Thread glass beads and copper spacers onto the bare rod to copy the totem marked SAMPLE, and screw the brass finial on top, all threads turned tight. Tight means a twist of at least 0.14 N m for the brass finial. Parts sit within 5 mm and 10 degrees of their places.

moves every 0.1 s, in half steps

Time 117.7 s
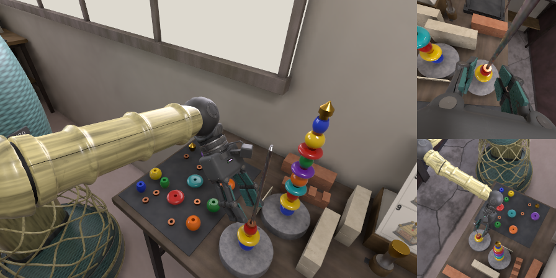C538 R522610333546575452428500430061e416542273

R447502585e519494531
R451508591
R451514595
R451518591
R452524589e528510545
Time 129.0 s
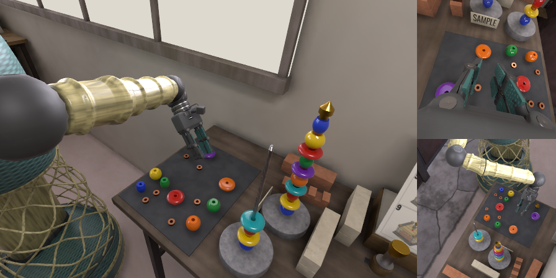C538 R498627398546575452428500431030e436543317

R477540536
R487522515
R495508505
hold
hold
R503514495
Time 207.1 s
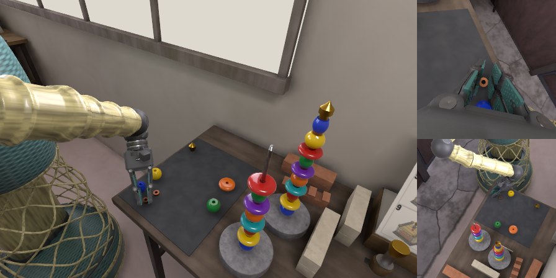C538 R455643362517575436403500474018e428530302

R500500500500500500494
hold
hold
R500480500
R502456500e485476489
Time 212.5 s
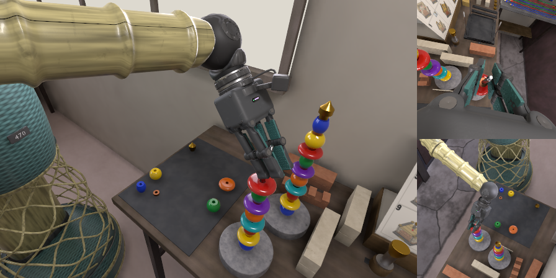C538 R530570324546575453428500431018e407513280

R498524502500500500512
R500512500
hold
hold
hold
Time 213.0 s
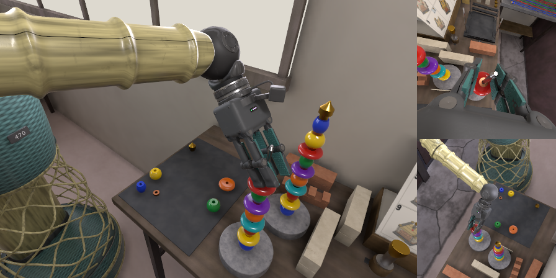C538 R530574324546575453428500431030e408514280

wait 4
R498498500
hold
hold
hold
R484494518
R465492534500500500522
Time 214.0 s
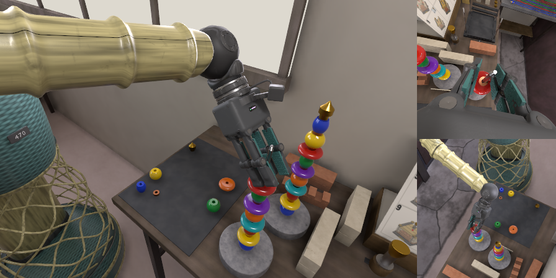C538 R528573325546575453428500431030e407514280

R443504549
R430524554
R424544554e495498495
R423556552
R428562553
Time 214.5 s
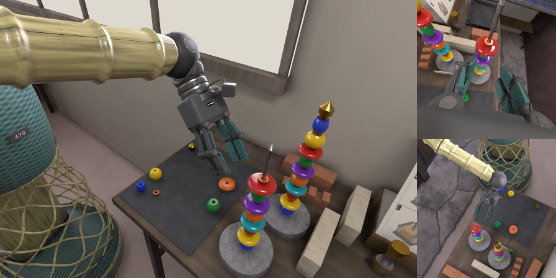C538 R510581338546575453428500430052e405511279

R428564555
R428564555
R428564555e518512515
R430564554e523516520
R433564558e526514527
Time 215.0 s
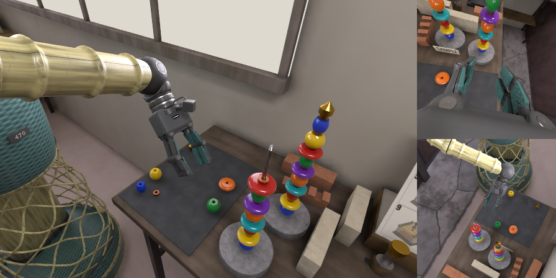C538 R491598353546575453428501430052e409513283

R433562560e530514534
R433562560e533518538
R436562561e537520545
R438560563e540522551
R437560567e541524556
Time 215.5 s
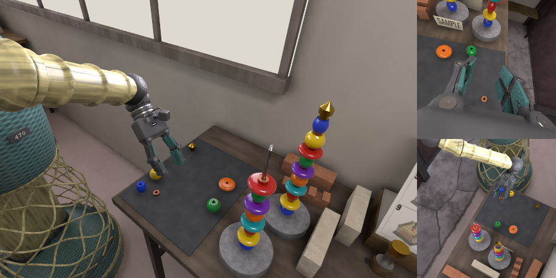C538 R474615370546575452428500431052e418517294

R439560569e543528562
R442558570e542530569
R447554567e539534567
R457542557
R468530542
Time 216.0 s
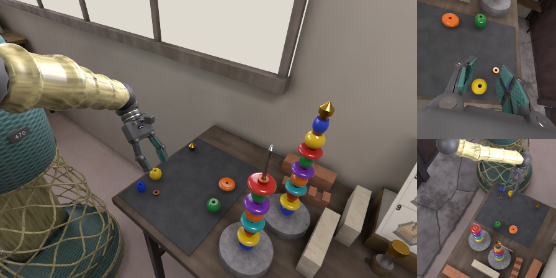C538 R460629387546575452428500431052e429525311

R482516522
hold
hold
R500500500
R502502500
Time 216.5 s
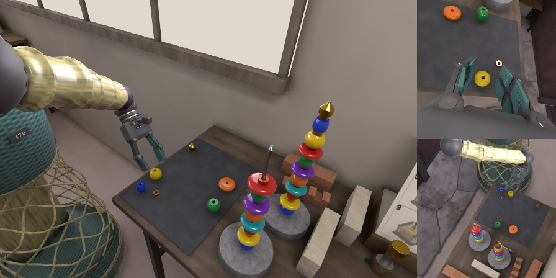C538 R457631390546575453428500431052e430526315

R505514495
R508528492
R510538492
R508540492
R505532493
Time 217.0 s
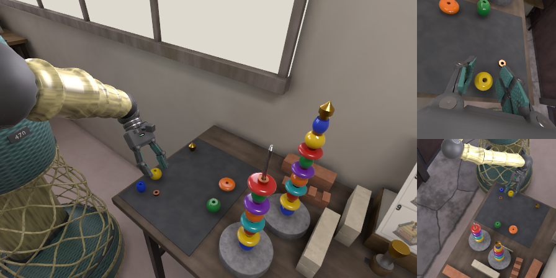C538 R460639388546575452428500431052e432531315

R503522497
R502512500
hold
hold
R500498498500500500484
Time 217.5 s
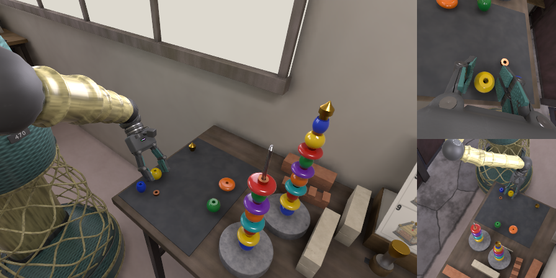C538 R460642388546575453428500431052e433533315

hold
R500500500
hold
hold
R500500500500500500494
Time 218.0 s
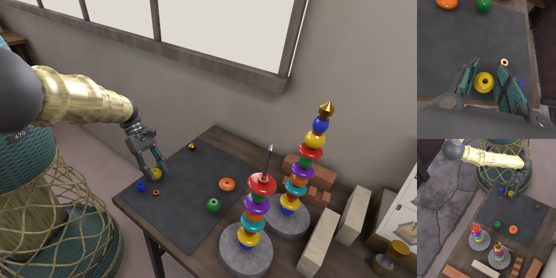C538 R460642388546575452428500431040e433532315

hold
hold
R502478500
R504454499e486474485
R507424494e475458473
R512404489e466444467
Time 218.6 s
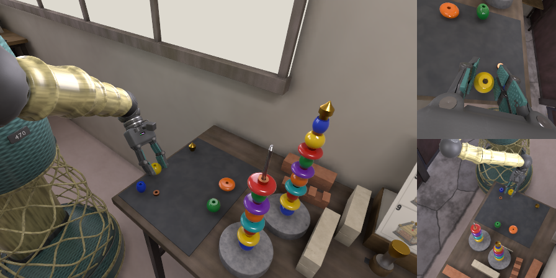C538 R461633387546575453428500431040e430527312

R518392482e459436462
R525392476e456440461
R534396470e456446459
R540400467e456452459
R543404462e456458457
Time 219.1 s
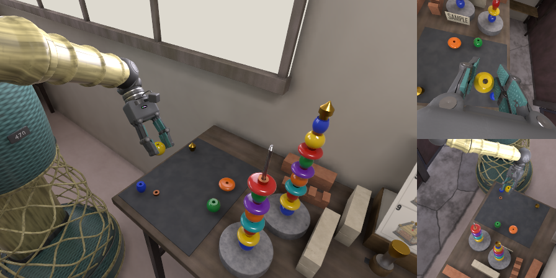C538 R468605380546575453428500431040e418512301

R546406459e458464458
R551410454e460470460
R553414451e463474463
R556418449e466480467
R560420448
